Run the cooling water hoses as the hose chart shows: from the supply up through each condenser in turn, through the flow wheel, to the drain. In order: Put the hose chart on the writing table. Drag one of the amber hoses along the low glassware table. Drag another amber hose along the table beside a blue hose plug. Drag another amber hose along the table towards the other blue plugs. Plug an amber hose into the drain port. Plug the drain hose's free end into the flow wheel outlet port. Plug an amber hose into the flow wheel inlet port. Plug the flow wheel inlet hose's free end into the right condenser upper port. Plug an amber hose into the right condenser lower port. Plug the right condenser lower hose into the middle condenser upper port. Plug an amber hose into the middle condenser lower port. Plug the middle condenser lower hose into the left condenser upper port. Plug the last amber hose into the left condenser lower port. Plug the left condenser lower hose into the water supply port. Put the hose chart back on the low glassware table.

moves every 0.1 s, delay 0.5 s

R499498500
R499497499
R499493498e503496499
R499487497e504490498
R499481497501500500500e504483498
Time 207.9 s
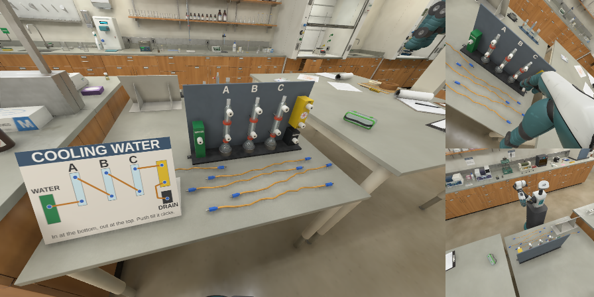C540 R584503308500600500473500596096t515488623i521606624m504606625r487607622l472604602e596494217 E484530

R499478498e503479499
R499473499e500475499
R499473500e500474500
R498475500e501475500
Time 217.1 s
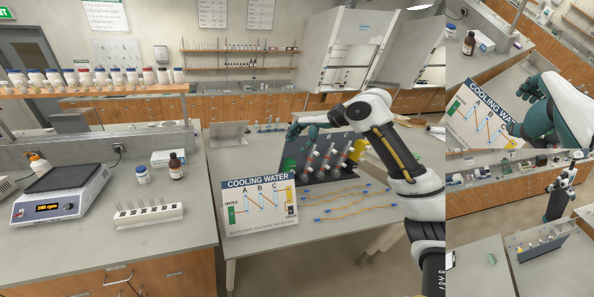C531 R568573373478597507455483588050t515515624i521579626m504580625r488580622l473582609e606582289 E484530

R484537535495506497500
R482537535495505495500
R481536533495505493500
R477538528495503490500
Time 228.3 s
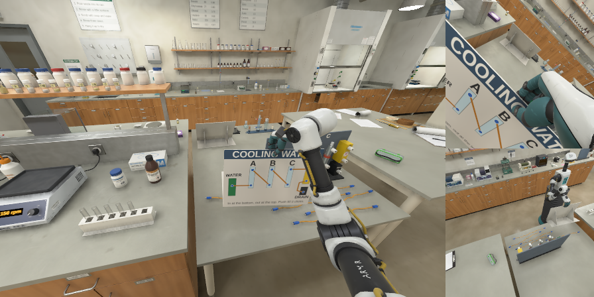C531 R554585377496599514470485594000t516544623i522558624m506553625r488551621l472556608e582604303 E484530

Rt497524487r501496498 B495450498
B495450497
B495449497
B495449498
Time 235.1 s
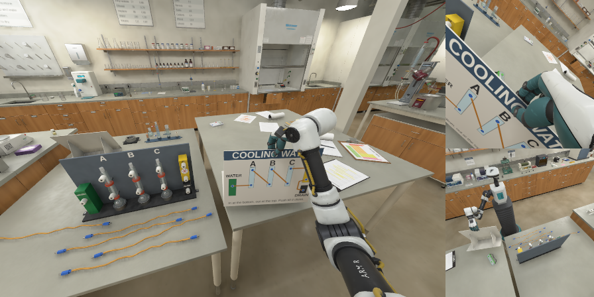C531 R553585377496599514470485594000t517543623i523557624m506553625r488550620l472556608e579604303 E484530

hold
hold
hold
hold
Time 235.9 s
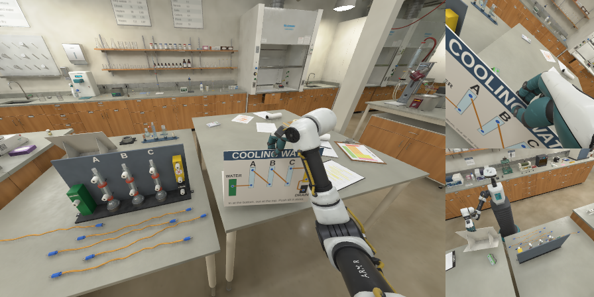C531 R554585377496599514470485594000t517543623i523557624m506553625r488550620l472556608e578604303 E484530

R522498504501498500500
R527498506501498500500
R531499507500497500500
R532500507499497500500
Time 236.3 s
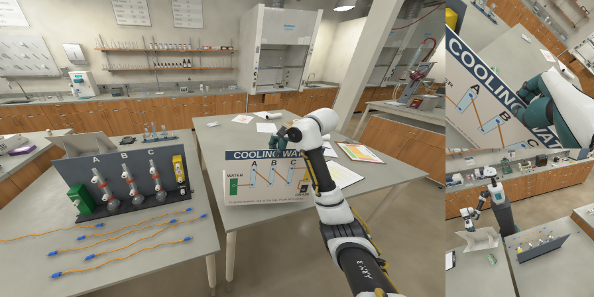C531 R557585378496599514469486594000t517543623i523557624m506553625r488550620l472556608e583602301 E484530

R528503506497498499500
R521506505496498498500
R510508503495499497500i497483492m499488493r501496498
R502508501495500497500
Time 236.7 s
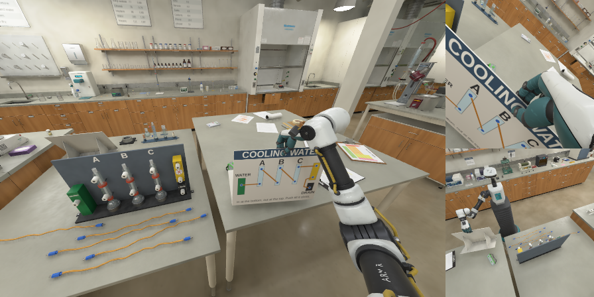C531 R569585381495599514466486593000t517543623i523557624m506553625r488550620l472556608e594596296 E484530

R498506499495500498500
R498504499496500499500
R499504499498500499500r500499500
R499506500
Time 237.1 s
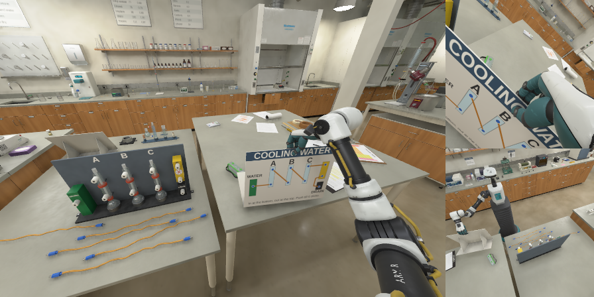C531 R578588384496600509463491592000t517543623i523557624m506553625r488550620l472556608e595593297 E484530

R498507505499500499500
R496506512498500499500
R493505516497500498500
R492504517497500498500
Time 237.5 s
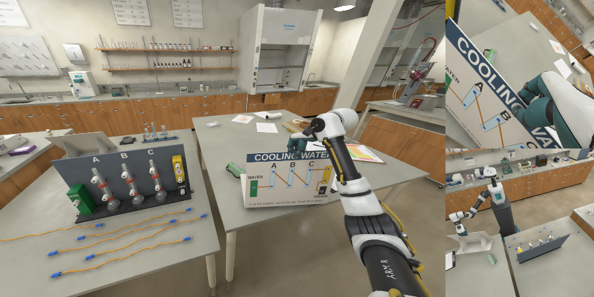C531 R578592384499600502463498593000t516543623i520557624m506552624r489548619l472556608e591594299 E484530

R493503517497500498500
R494504516497500498500t497525488r500497499
R494505516497500498500
R494506515497500498500
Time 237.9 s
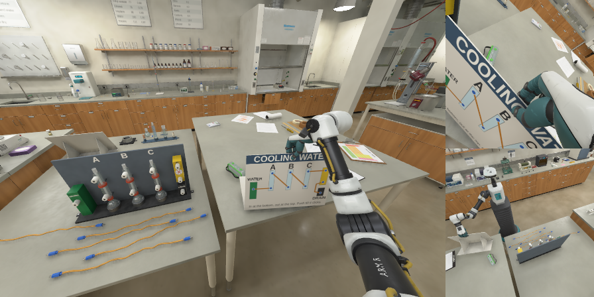C531 R578596387500600499463500593000t516543623i520557623m506552624r489549620l472556608e583596305 E484530

R494507515497500498500
R494507514497500498500
R494506511497500498500
R495505507
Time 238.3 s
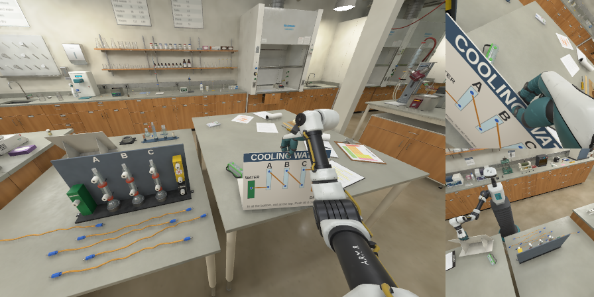C531 R575598396502600494463507593000t516543623i520557623m506552624r488549620l472556608e572592313 E484530

hold
hold
hold
R500500498500500500500t498513495i500491496m499494497r501498499
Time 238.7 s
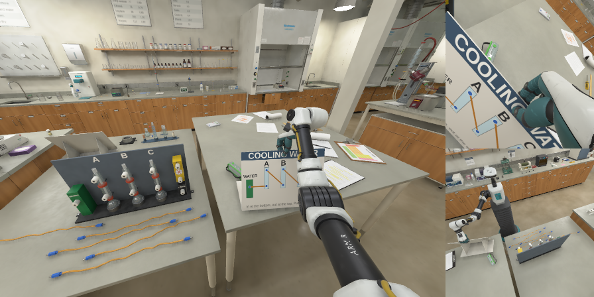C531 R574601402504599489463512592000t516543623i520557623m506552625r488549620l472556608e564585318 E484530

R499501498t500499500i500499500m500499500r500499500
Rt500498500i500502500m500502500r500502500l500502500
Rt500496500i500504500m501504500r500504500l500505500
Rt499487500i500512500m501510500r499514501l498511501
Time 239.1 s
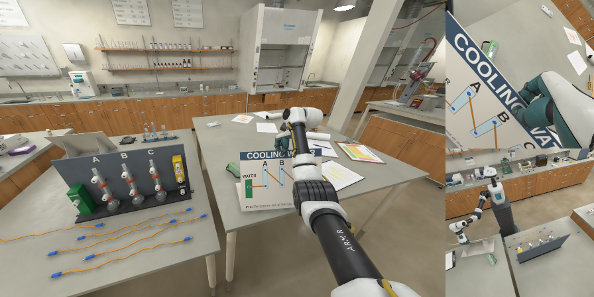C531 R573602403505599488463513592000t516543623i520557623m506552625r488550620l472556608e563585318 E484530

Rt499471500i500526501m500524500r500523501l499521501
Rt499476501i500530500m499524499r500525500l500517501
Rt500485500i500517500m499520497l500513500
Rt500496500i501501500m498512498r500508500l501507500
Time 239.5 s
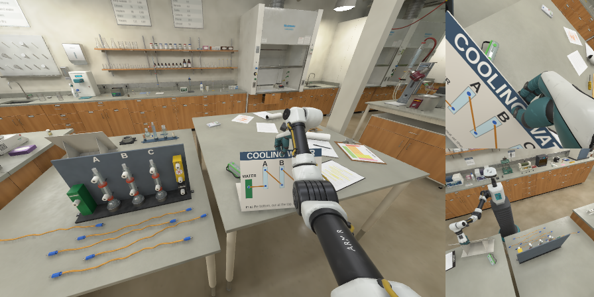C531 R573602403505599488463513592001t516540624i520559624m506554625r488551621l472557608e563585318 E484530

Ri501492501m499501501
Ri500492501m499496502
hold
R499495500i500498500
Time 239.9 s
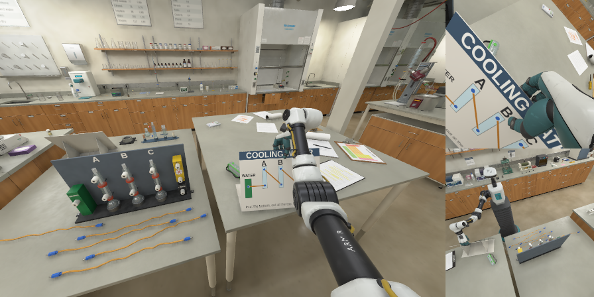C531 R573602403505599488463513592051t515516624i520586625m505578625r488575621l471577610e563585318 E484530

R498490502
R496483506m500499500
R496476510
R495474511
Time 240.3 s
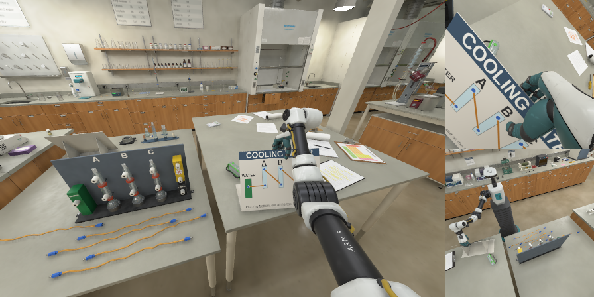C531 R573602403505599488463513592052t515514624i521581625m504582625r488580622l472582610e563585318 E484530

R495476509
R497483505
R498491501
hold
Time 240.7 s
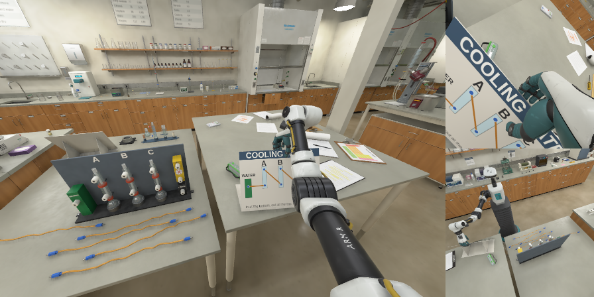C531 R573598405504599488463513592050t515514624i521579625m504580625r488580622l472582610e560577321 E484530

hold
hold
hold
R499498497
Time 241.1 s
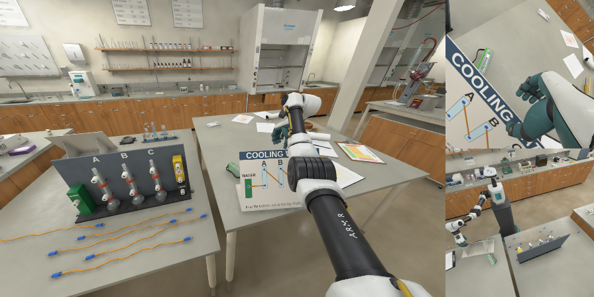C531 R572590410505599488463513592050t515514624i521579625m504579625r488580622l472582610e557565323 E484530

R499498496
hold
hold
hold
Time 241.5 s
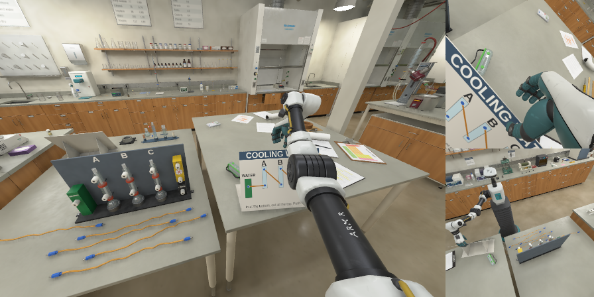C531 R571590410505599488463513592050t515514624i521579625m504579625r488580622l472582610e556565323 E484530

Rt500499500i500501500m500499500
Rt500494501i499508501m500489495r500494498l501498500
Rt500484501i497517501m501474480r500477488l503483497
Rt500478499i495519499m502468462r502461465l506463483
Rt500480498i495518497m502476458r502469454l506460462
Rm501490469r502484458l503476457
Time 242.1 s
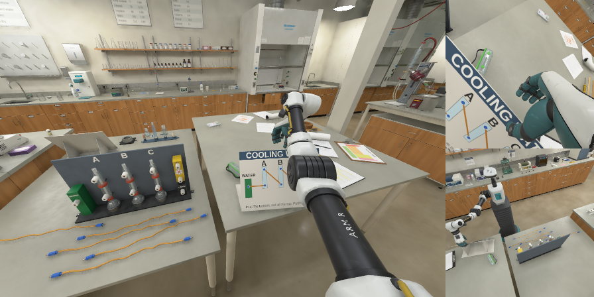C531 R571590409505599488463513592050t515514624i521580625m504579625r488580622l472582610e557566323 E484530

Rm500499487l501493470
Rm500500495l500500485
hold
Rr500500499l500501497
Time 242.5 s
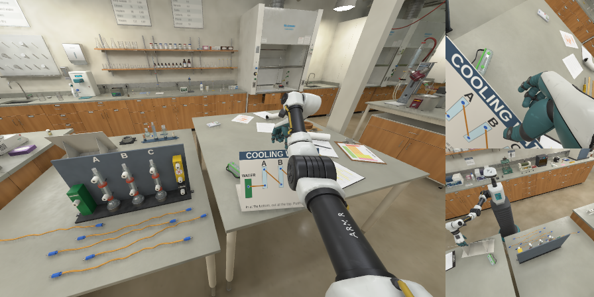C531 R571590409505599488463513592064t515494624i517600625m506546590r489542590l478546593e557566323 E484530

R499497497t500506501i500488502l501500499
R499492497t500511501i500482498
R499486497t500514501i500484496
R499481498t500512497i500487487
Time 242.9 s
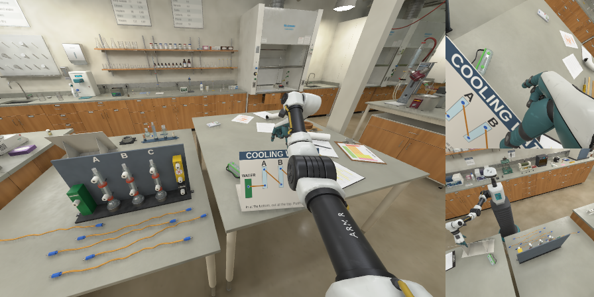C531 R572590409505599488463513592072t515488623i515605624m506544575r490540567l478539562e557566323 E484530

R499479498t500511492i501489485
R498480497t501513483i501489488
R498485496i501490494
R499492497t501511490i501491499
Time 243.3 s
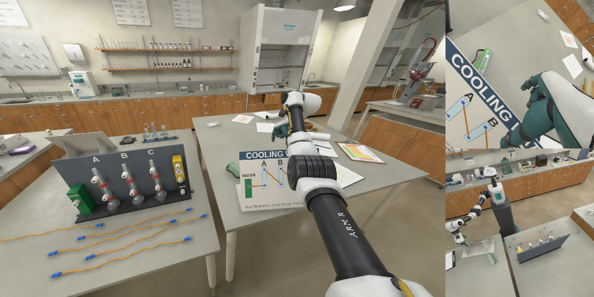C531 R572588409505599488463513592056t515496624i515590624m506544575r490540566l479539560e556564323 E484530

Rt501511496i501495500
Rt500507499i500499500
R498498497t500504498i501494498m500500498r500500499l500501498
Rt500500499i500498500m500500499r500501500l500500499
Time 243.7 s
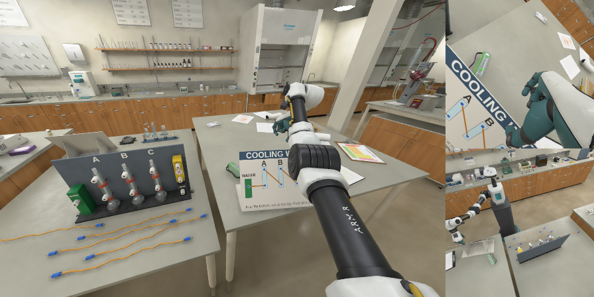C531 R572581409505599488463513592032t516513613i516576608m506544575r490540566l479539560e555556323 E484530

Rt500501500
Ri500499500m500500501
Rt500508498i501492497m500500499r500500498l500500499 B501506508
Rt500501500i500499500m500500501r500499500l500500501 B501518523
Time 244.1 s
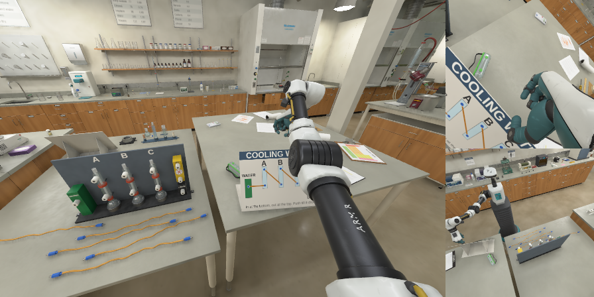C531 R572580409505599488463513592018t517523607i517569607m506544574r490540566l479539560e555555323 E484530

Rt501501500i500503501l500500501 B502531541
Ri499505502r500500501 B502540554
B503546560
R497498495 B503545558
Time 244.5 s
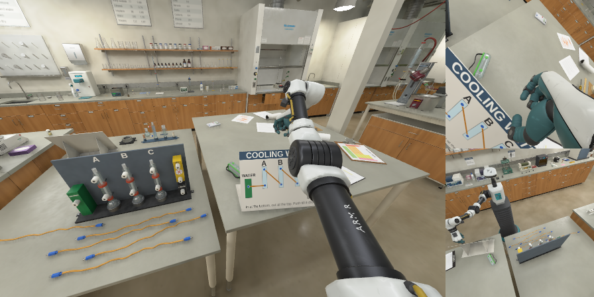C531 R571580409504599488463513592014t517525606i518565607m506544574r490541566l479539559e554555323 E484530

B502537549
B501526535
B501512517
B502508512
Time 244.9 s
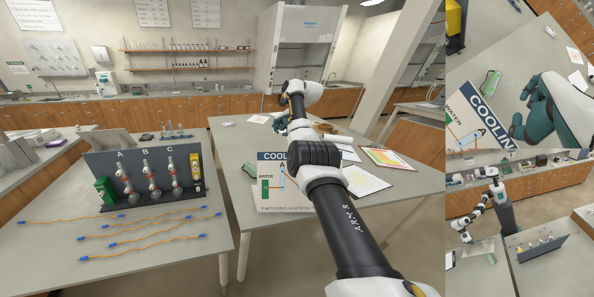C531 R569580409504599488463513592014t517526606i517567608m506544574r490540566l478539560e547555324 E484530

B506516524
B510530542
B513540554
B515545560
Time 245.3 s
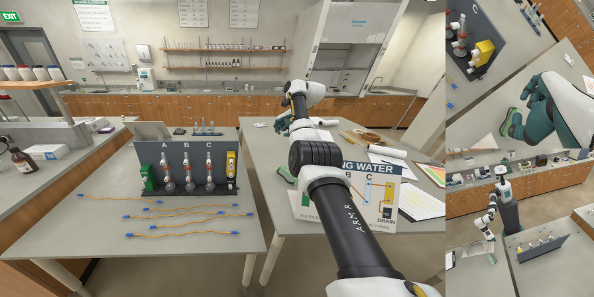C531 R573579409505599488463513592014t518526606i517567608m506544574r490540566l478539560e559555323 E484530

B515543558
B512535549
B508523533
B503511516
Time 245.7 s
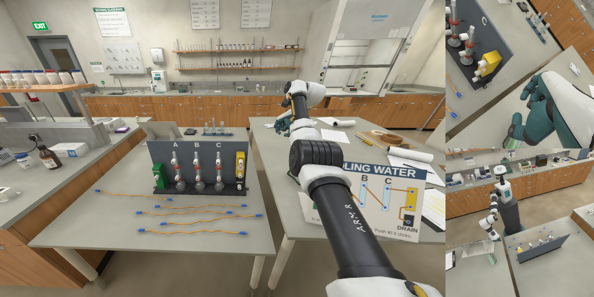C531 R570581409503599488463512592014t518526606i517567608m506544574r490540566l478539560e544555325 E484530

B504507513
B511515526
B518526543
B523534554
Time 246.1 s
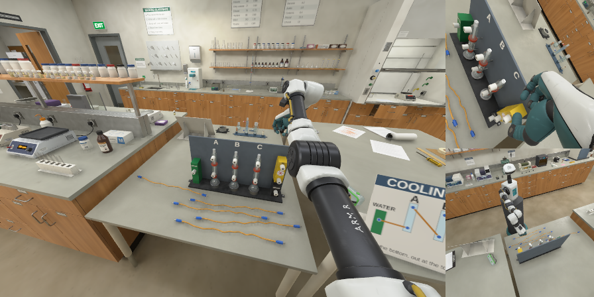C532 R573580409506599488463514592014t518526606i517567608m506544574r490540566l478539560e559555322 E484530

B526539560
B525537557
B520530548
B513520533
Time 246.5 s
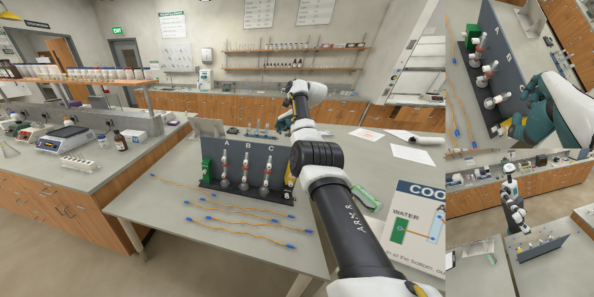C531 R571581410503599488463512592014t518526606i517567608m506544574r490540566l478539560e547555327 E484530

B505508513
hold
hold
hold
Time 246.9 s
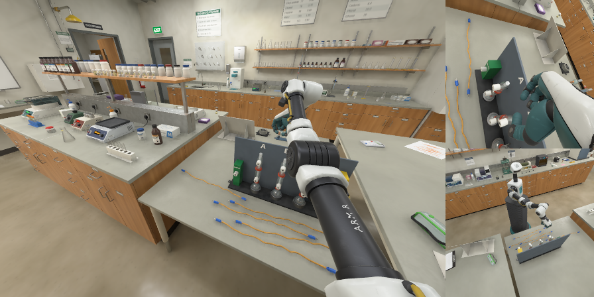C532 R571580409506599487463514592014t518526606i517567608m506544574r490540566l478539560e555555323 E484530

hold
hold
hold
hold
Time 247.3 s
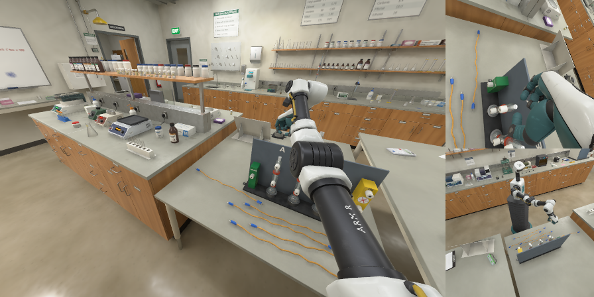C531 R573580409505599488463513592014t518526606i517567608m506544574r490540566l478539560e557555323 E484530

hold
hold
hold
R497500498
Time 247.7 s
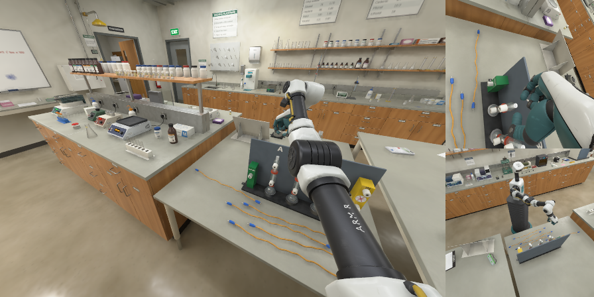C531 R571580409505599488463513592014t518526606i517567608m506544574r490540566l478539560e555555323 E484530

R497507498e501507500
R498516497e502518501
R499524496e502528501
R500525497e502530501
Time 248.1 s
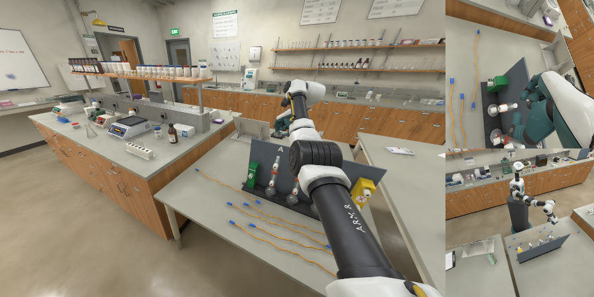C531 R572580409505599488463513592014t518526606i517567608m506544574r490540566l478539560e555555323 E484530

R500520498e502524502
R499518497e501523502
R498515496e501522502
R498509496e501514502
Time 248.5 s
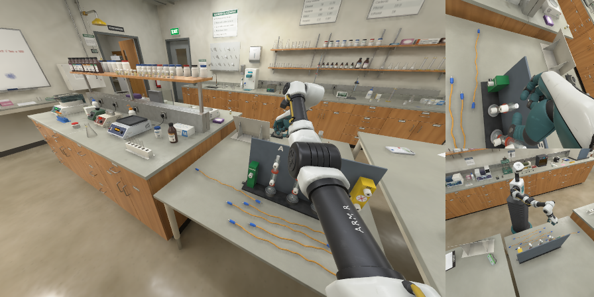C532 R572582409505599488463513592014t518526606i517567608m506544574r490540566l478539560e556559323 E484530

R499500497
hold
hold
hold
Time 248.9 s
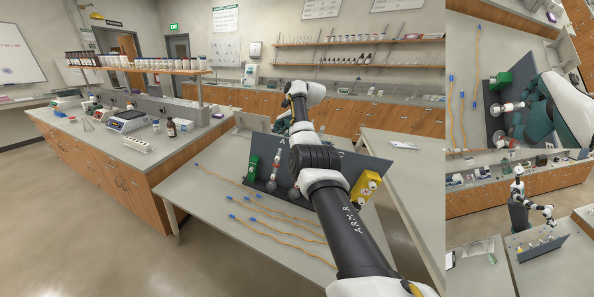C532 R572582408505599488463513592014t518526606i517567608m506544574r490540566l478539560e556560323 E484530

hold
R498498500500502500500
R497499501500506500500
R493512502501510500500
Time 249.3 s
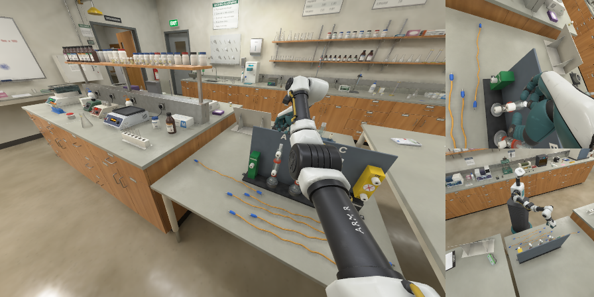C533 R572580407505599488463513592014t518526606i517567608m506544574r490540566l478539560e557559322 E484530

R491529502501512501500
R488543501502514501500
R486548497502514502500
R483552492502514503500
